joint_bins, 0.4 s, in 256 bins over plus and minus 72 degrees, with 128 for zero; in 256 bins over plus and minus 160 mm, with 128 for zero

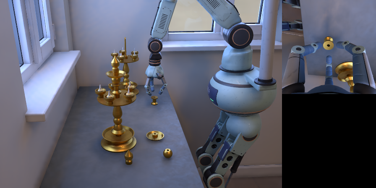R joints 5 33 125 0 17 15, 382 -36 75, 0 -1 -100, 94 -33 0, 46, tips 0 -31 146, 27 15 146, -27 15 146. Torso joints 308. Base. Camera 525 1345 648, -5 -92 -39, -100 5 -1

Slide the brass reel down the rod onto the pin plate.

128 134 127 128 123 128 82 128 128 128 128 128 128 128 128 128 128 128 128 128
